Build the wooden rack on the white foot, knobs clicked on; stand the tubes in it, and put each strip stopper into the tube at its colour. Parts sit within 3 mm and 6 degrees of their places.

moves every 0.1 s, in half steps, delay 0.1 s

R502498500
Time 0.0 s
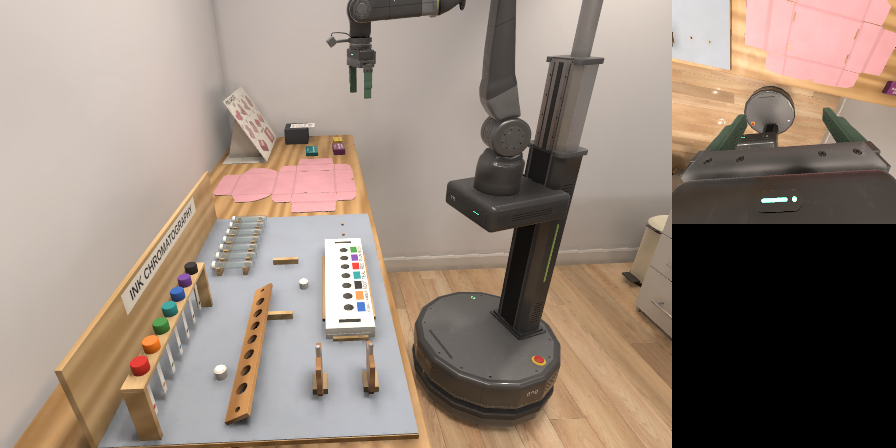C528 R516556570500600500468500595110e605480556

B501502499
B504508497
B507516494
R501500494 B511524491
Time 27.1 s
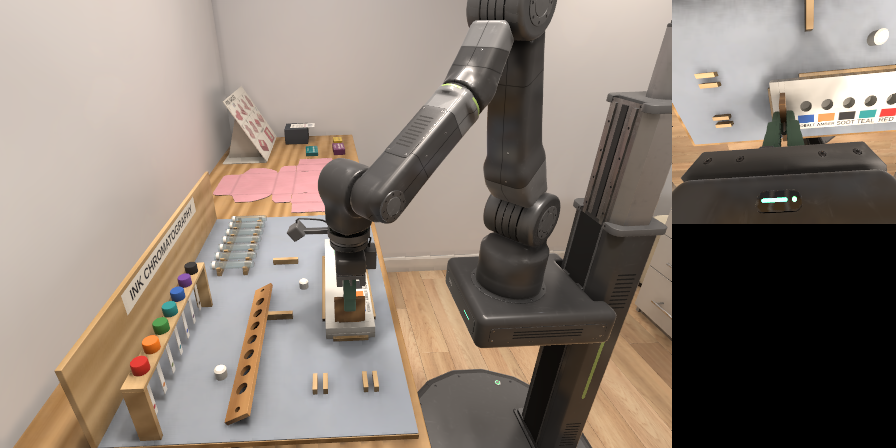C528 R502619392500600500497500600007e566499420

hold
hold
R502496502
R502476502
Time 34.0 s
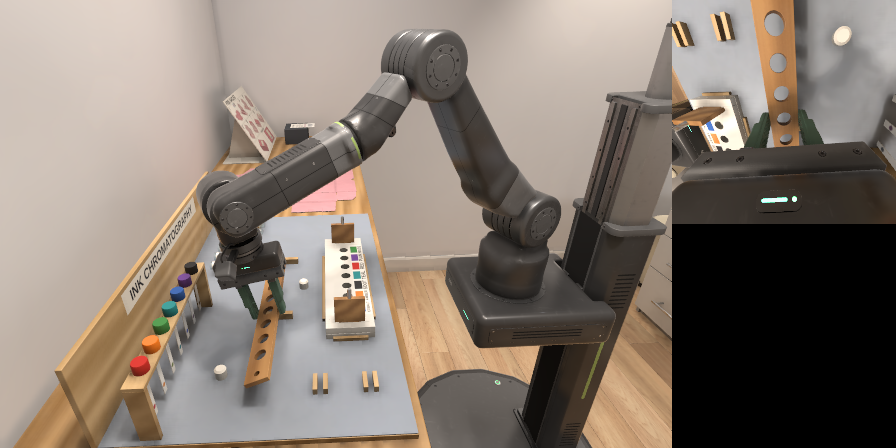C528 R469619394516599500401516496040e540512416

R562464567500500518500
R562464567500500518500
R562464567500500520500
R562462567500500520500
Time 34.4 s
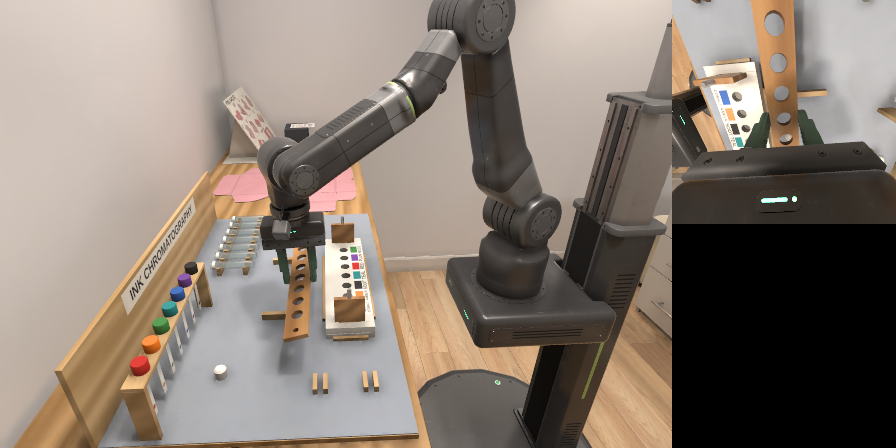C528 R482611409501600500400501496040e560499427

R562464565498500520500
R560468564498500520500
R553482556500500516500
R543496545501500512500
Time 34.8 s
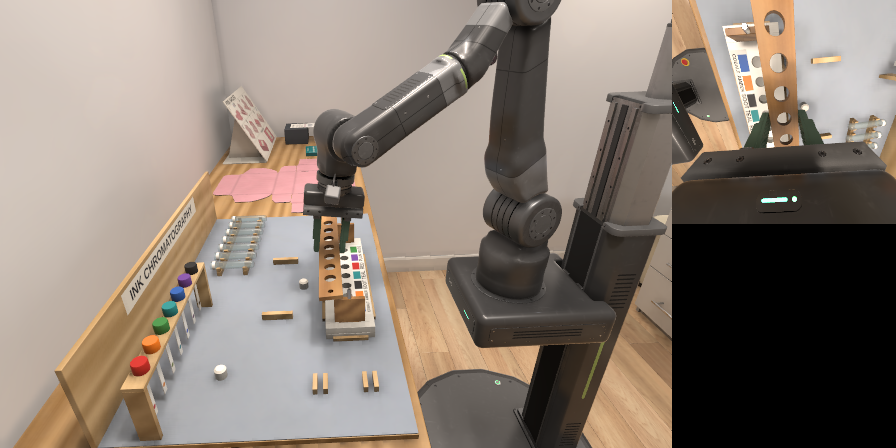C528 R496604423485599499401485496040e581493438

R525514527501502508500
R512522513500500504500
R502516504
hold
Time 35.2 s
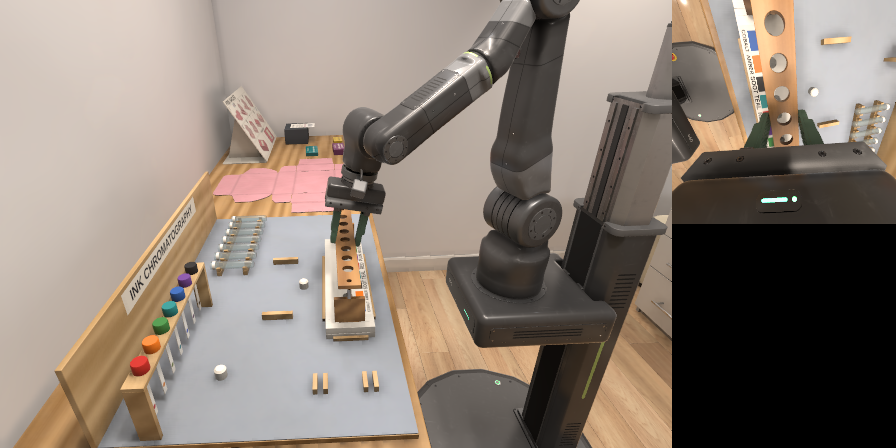C528 R501607428480598499402480496040e584492439

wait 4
R500500500
hold
hold
R502500500
hold
hold
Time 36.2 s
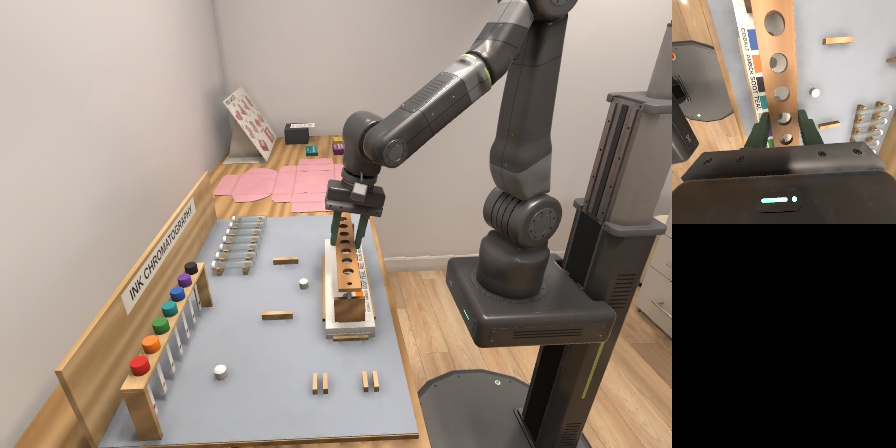C528 R501608428480598499402480496040e583492439

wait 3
R500500500
R500504502500502498500
R500506502
R500508500
R502512500
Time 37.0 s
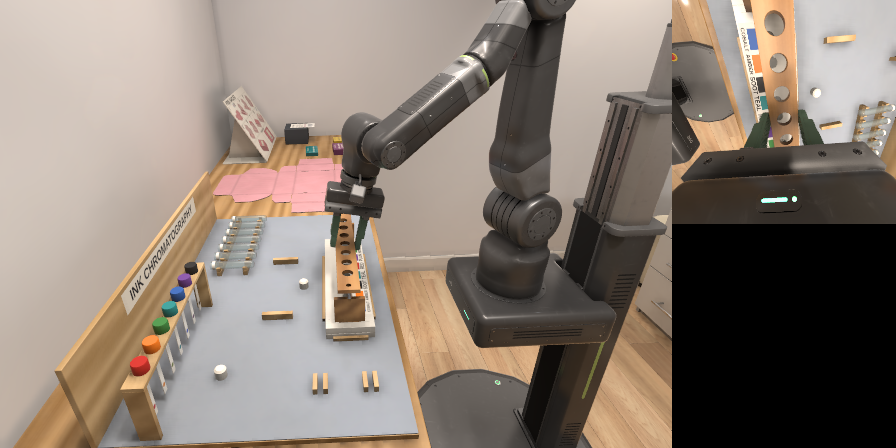C528 R501609428481598499402481497040e582493439

R502516502
R500520502
R500518500
R500510500
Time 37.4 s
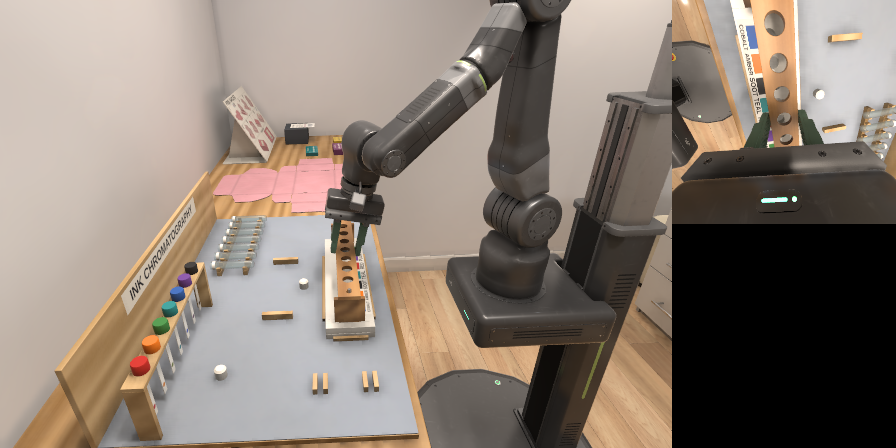C528 R501613428481598499402481497040e579493438

hold
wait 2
R502500500500500500510
hold
hold
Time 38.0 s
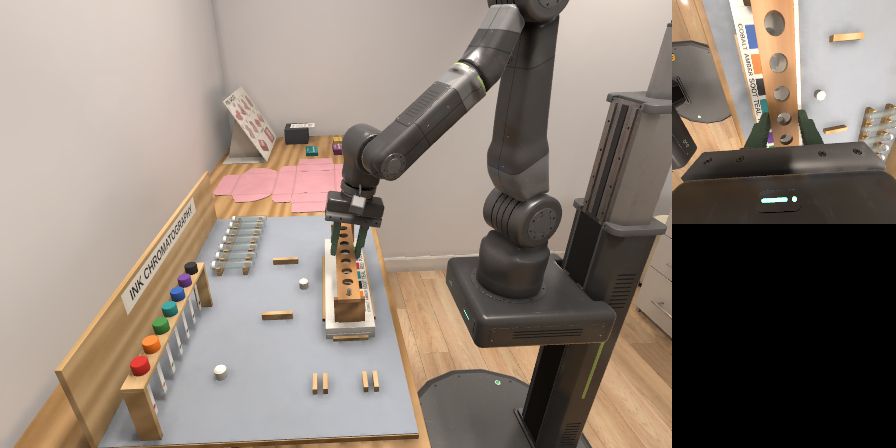C528 R501613428481598499402481497040e579493437

hold
hold
hold
R500488500
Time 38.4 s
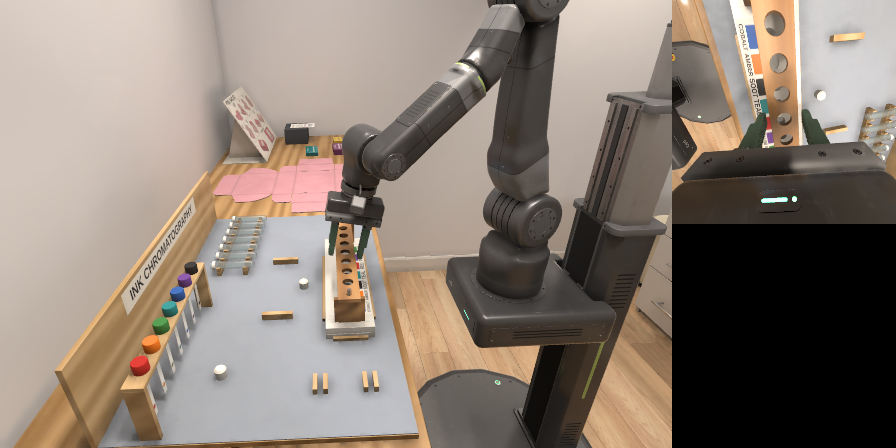C528 R501614428481598499402481497050e579493437

R498468498
R488460485500506498494
R472464467498516498500
R456478449498526496500
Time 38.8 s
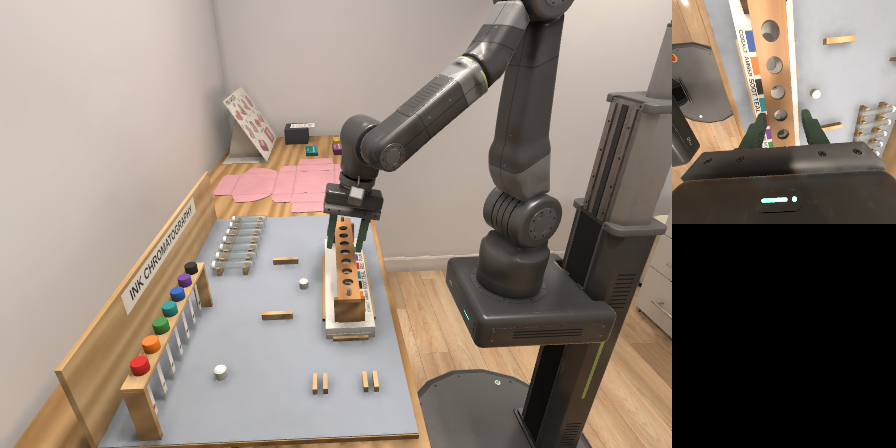C528 R499607426482598500402482501050e580493438

R444494434497532494494
R437508427497536494500
R435512425495536494496
R435512425495536494500
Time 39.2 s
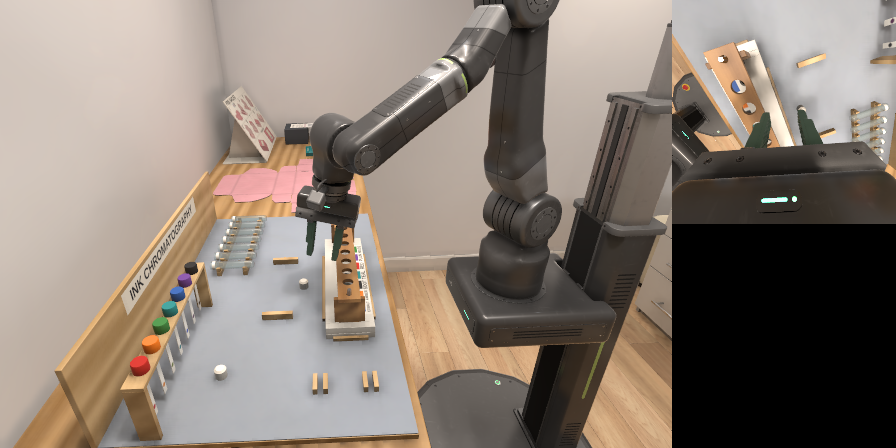C528 R486606411486599502404486526034e566497428

R437512425495538494500
R437512425495538494500
R437512425495536494500
R437512425497536494500
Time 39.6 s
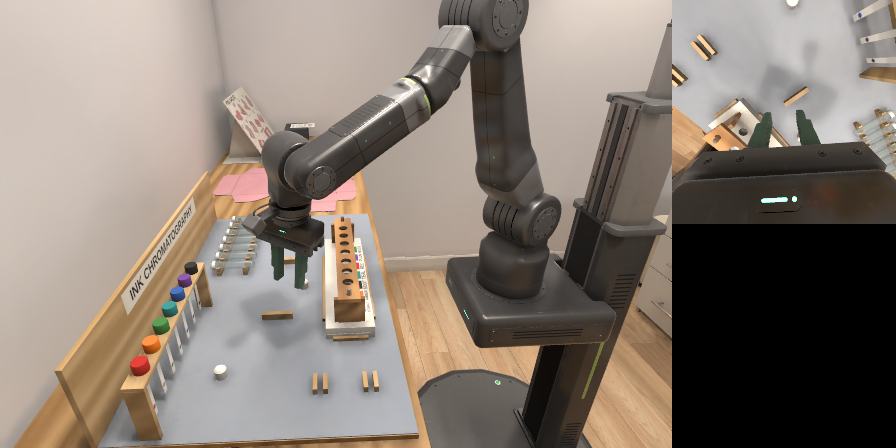C528 R471609394492600502415492553034e550506417

R437512425497536494500
R439514427496536496500
R439520428496534496500
R446530436496530496500
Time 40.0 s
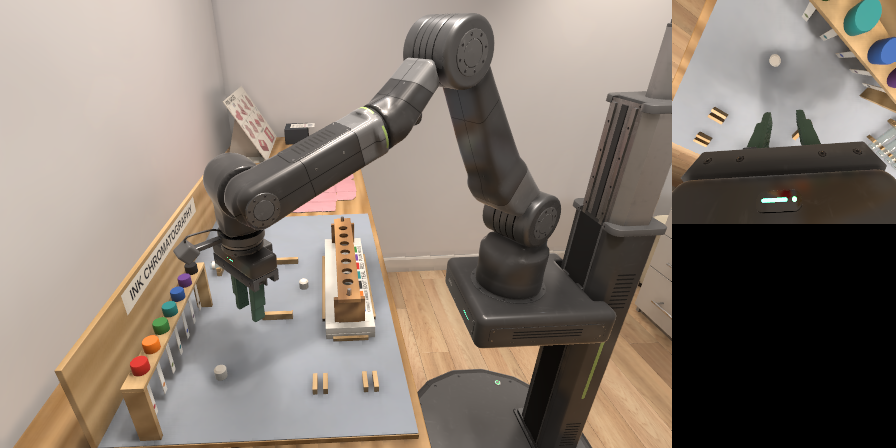C528 R457613377497600502433496574034e536519405

R458546449496526496500
R472550465498518498500
R486546483498508500500
R496532496498502500500
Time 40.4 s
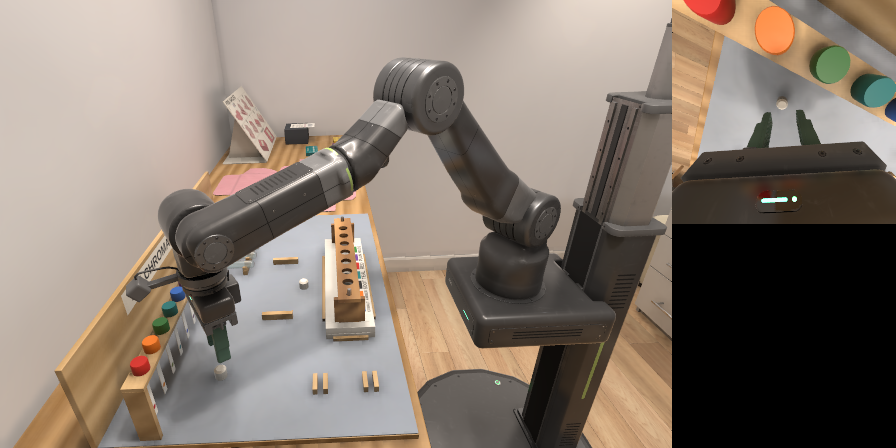C528 R448623366500600501446499584034e527531399

hold
R502500502
R502498502
hold
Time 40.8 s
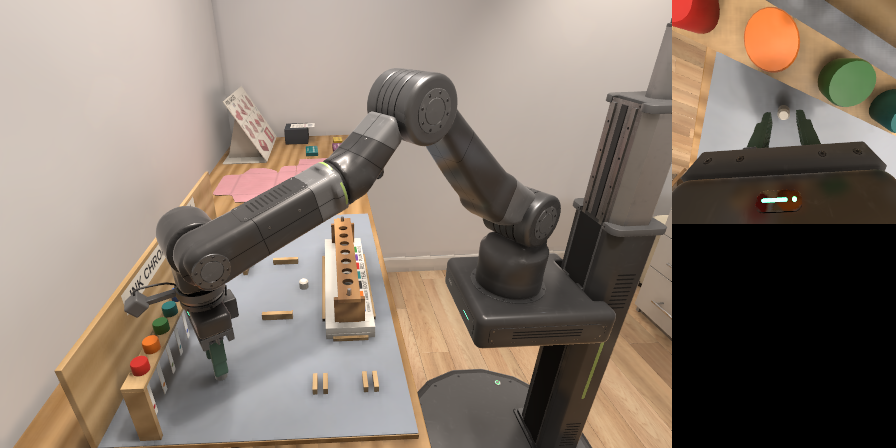C528 R448626366500600500447500585034e527531399

hold
hold
R502496504
hold
hold
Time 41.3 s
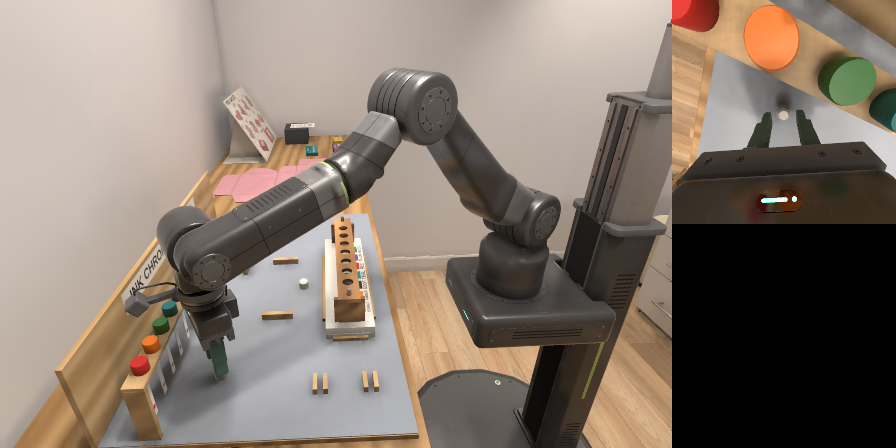C528 R448626366500600500447500585034e527531399

hold
R502512502
R504524504
R504528504
R502522504
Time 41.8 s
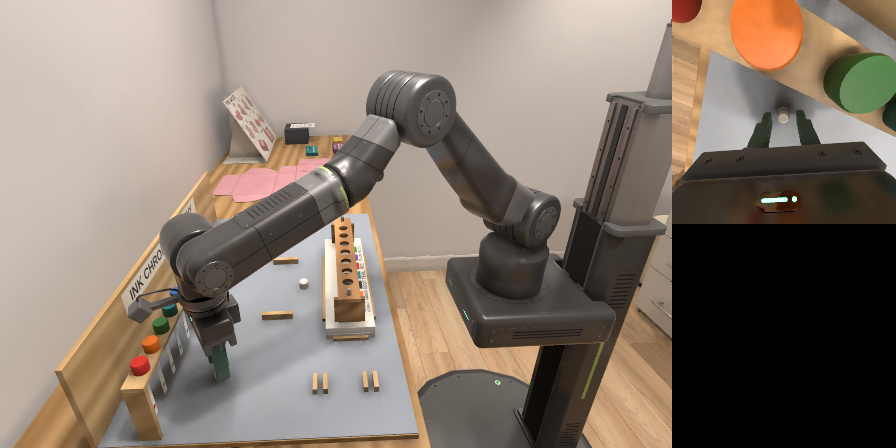C528 R448631366500600500447500585034e526532398

R502512502
hold
hold
R502498502500502500466
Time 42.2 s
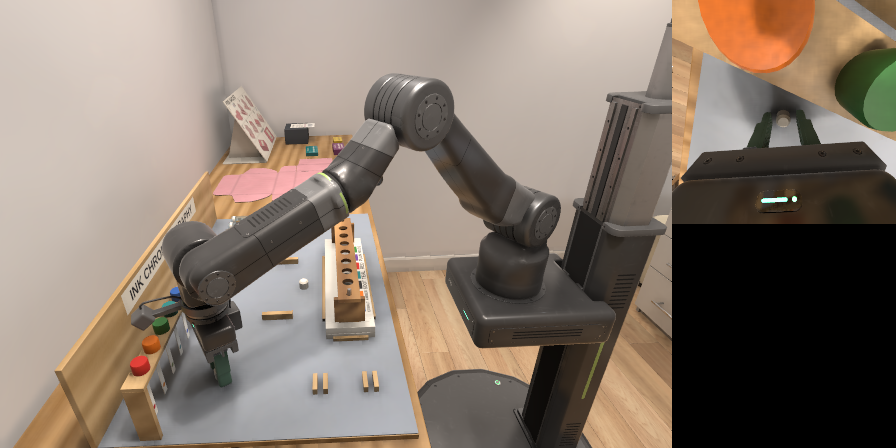C528 R448632366500600500447500585034e526533398

hold
hold
hold
hold
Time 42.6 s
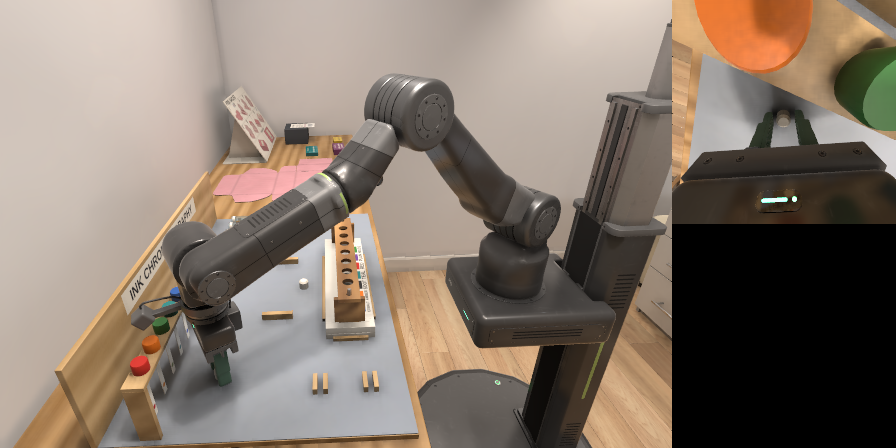C528 R448632366500600500448500585019e526533398

hold
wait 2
R502478504
R509458505
R530444515500506500500
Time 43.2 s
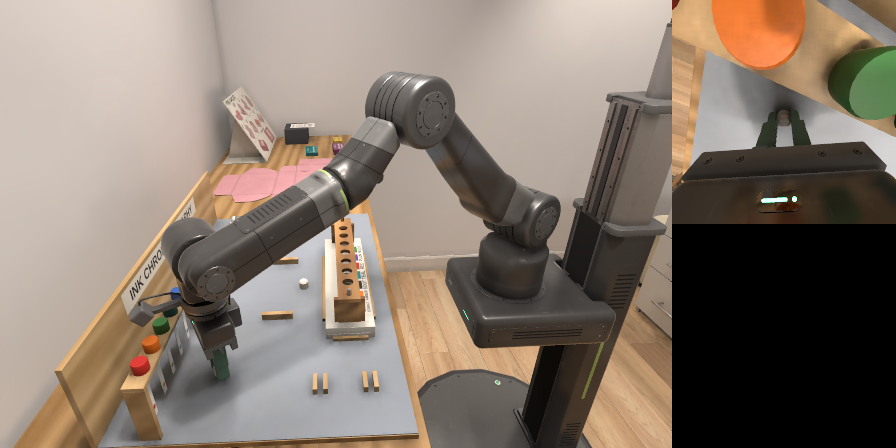C528 R449628367500600500448500585019e527531399

R551442524500514500500
R570448534500520500500
R581460539500522500500
R587464542500524500500
